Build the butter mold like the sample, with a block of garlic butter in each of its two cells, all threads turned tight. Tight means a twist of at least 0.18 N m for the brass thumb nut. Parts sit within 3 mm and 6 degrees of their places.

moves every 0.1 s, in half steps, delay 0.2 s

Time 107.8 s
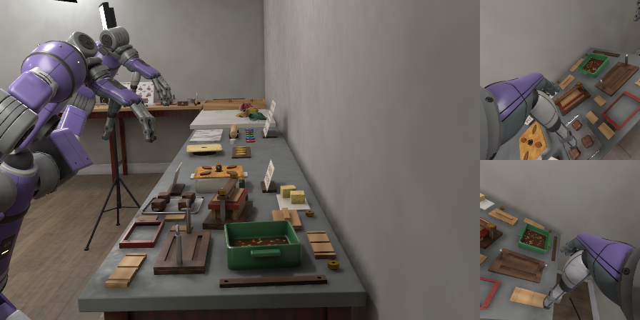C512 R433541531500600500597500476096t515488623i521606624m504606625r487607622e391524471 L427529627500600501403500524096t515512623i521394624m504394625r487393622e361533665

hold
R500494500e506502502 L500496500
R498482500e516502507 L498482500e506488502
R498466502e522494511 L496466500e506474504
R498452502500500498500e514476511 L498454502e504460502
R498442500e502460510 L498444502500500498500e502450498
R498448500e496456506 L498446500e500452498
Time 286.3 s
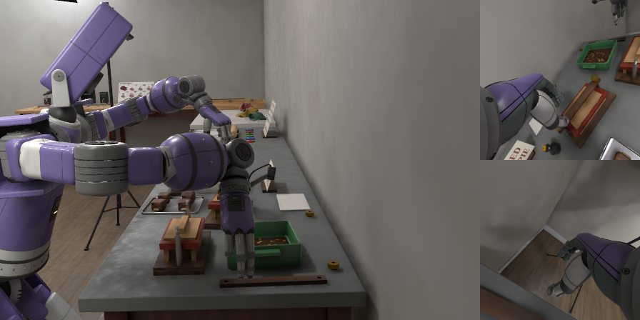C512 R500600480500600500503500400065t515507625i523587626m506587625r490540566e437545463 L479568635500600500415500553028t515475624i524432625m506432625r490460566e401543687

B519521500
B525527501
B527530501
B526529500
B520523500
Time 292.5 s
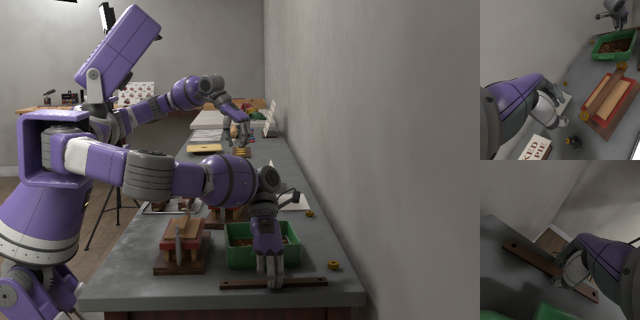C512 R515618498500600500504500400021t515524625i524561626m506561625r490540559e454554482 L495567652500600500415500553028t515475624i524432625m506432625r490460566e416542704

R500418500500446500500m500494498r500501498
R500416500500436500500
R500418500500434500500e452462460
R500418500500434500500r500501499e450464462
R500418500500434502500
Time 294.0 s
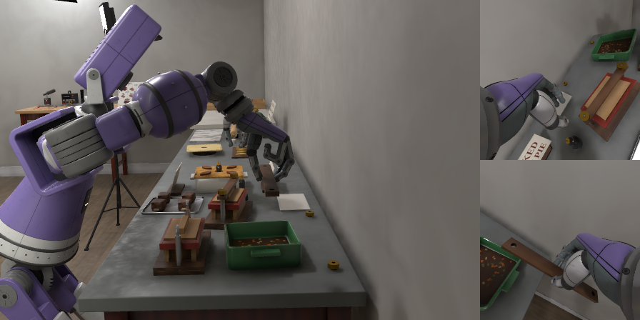C512 R514557499501600499600499505021t515524625i524561626m506561625r490543556e428535463 L495568652500600500415500553028t515475624i524432625m506432625r490460566e416543704

R456478538500434500500
R448486546500432500500
R442496550500434500500
R440500552500434500500
R438502553500434502500e498498500
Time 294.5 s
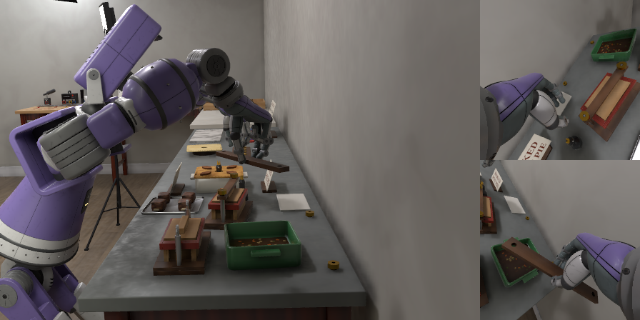C512 R503550509502600500579499561021t515524625i524561626m506561625r490543556e426535463 L495568652500600500415500553028t515475624i524432625m506432625r490460566e416543704

R436502555498434502500
R438500555498434500500
R442502552500436500500
R461502532500458502500
R483502513
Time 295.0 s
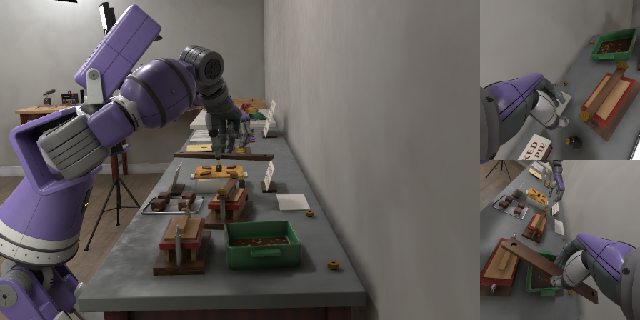C512 R487550522503600500533499594021t515524625i524561626m506561625r490543556e426536462 L495568652500600500415500553028t515475624i524432625m506432625r490460566e416543704

R498500502500498502500
hold
R496502504500496500500
R475502521500474500500
R452500542500450500500
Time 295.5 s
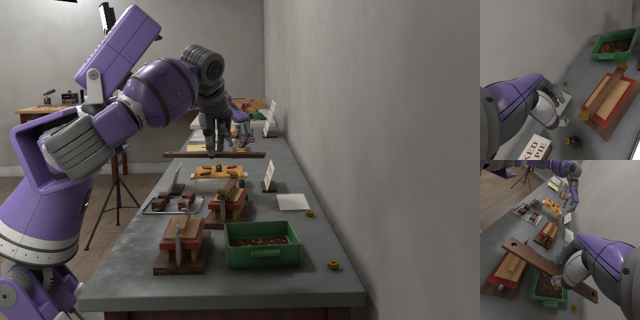C512 R484550525502600500521499598021t515524625i524561626m506561625r490543556e428536463 L495568652500600500415500553028t515475624i524432625m506432625r490460566e416543704

R440500554500436500500
R440500554500434500500e531490519
R442506550500434500500e533490521
R446512546500434500500e539494526
R454522540500434500500e543502528
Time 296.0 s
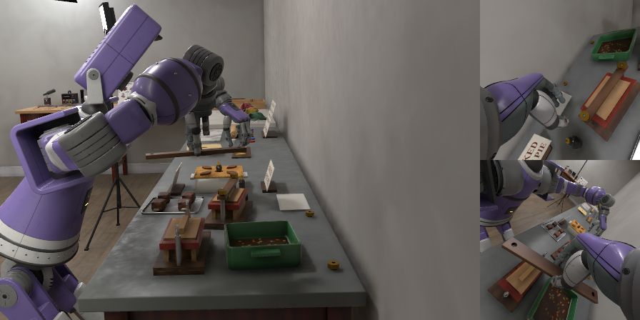C512 R471550536502600501474499597021t515524625i524561626m506561625r490543556e433535466 L495568652500600500415500553028t515475624i524432625m506432625r490460566e416543704

R463532532500434500500e545508530
R473546525500434502500e543516530
R481556517500434502500e543524530
R490568510500434500500e541526532
R494578504500434500500
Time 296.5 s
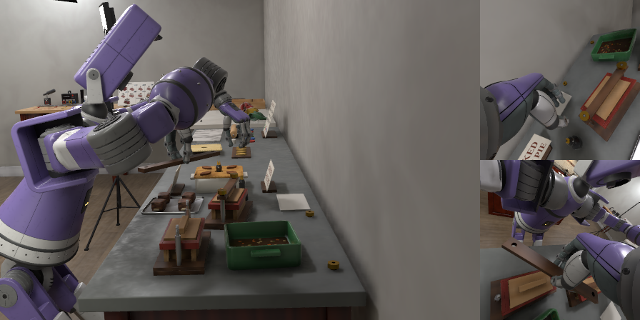C512 R461557544502600502429500570021t515524625i524561626m506561625r490543556e443536473 L495568652500600500415500553028t515475624i524432625m506432625r490460566e416543704

R498578502500436500500
R500582500500436500500
R502574500500446500500e527532527
R500562500500460500500e515516517
R500540500500478498500e506500506
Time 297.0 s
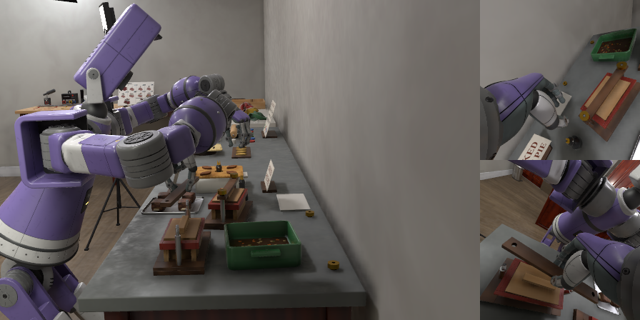C512 R460578545500600503401499514021t515524625i524561626m506561625r490543556e453545481 L495568652500600500415500553028t515475624i524432625m506432625r490460566e416542704

R500520500e500494500
R500510500e500496500
R500506500
hold
hold
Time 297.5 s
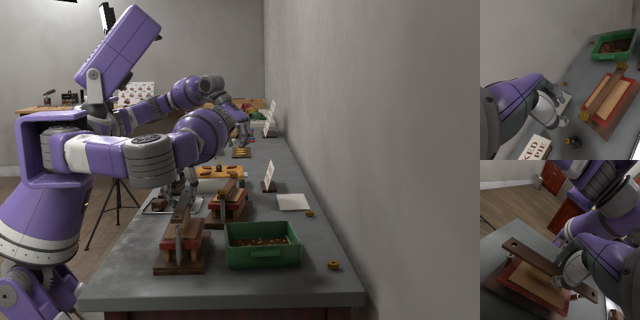C512 R460586546500600503400500500021t515524625i524561626m506561625r490543556e455547483 L495568652500600500415500553028t515475624i524432625m506432625r490460566e416543704

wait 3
R502502498500500502500
R502506496502500504500
R504510496
R504508498
R504504502
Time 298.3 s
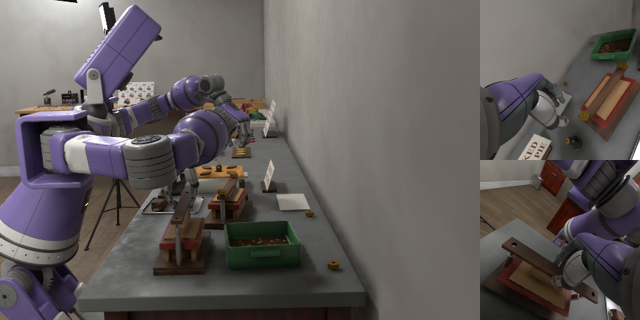C512 R460587545499600504400499500021t515524625i524561626m506561625r490543556e454547483 L495568652500600500415500553028t515475624i524432625m506432625r490460566e416543704

R500502504
R498502504
R496502502
R496502498t503514497i498492498
R498502496
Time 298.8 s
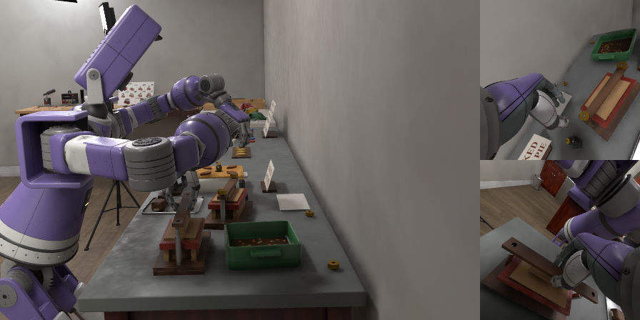C512 R460588545498600504400498500021t515524625i524561626m506561625r490543556e455548483 L495568652500600500415500553028t515475624i524432625m506432625r490460566e416543704

R502502496500500502500
hold
R504502500
R502502502
R500502502
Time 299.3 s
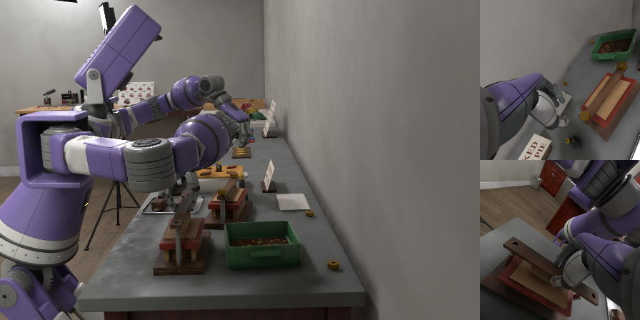C512 R460589545497600504400497500021t516524625i523561626m506560625r490543556e454549483 L495568652500600500415500553028t515475624i524432625m506432625r490460566e416543704

R498502502t501514497
R496502500
R498502498
R500502496
R502502498
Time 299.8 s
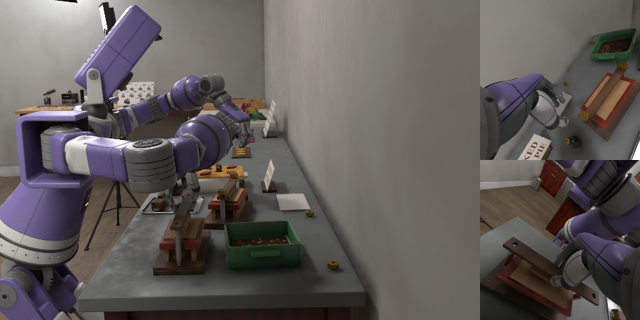C512 R460589545497600504400497500021t516524625i523561626m506560625r490543556e455549483 L495568652500600500415500553028t515475624i524432625m506432625r490460566e416543704

R502502500
R502502502
R500502502
R498502502
Rt500514497
